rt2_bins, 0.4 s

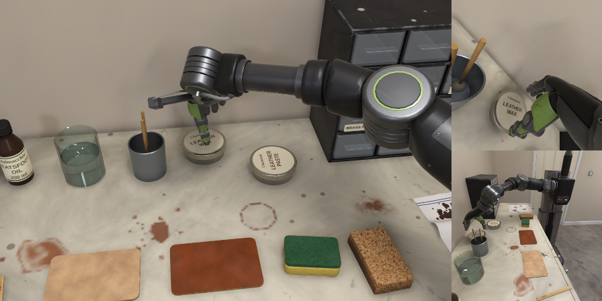R 433 -655 76, -10 0 -99, 0 -100 0, 78, tips 16 3 113, 25 95 111, 7 98 114, -11 98 111, -29 93 93. Camera 475 115 654, -9 -76 -65, -99 12 0

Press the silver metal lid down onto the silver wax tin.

0 107 156 176 128 128 128 0 128 117 123 129 140 120 127 138 121 128 138 122 126 138 120
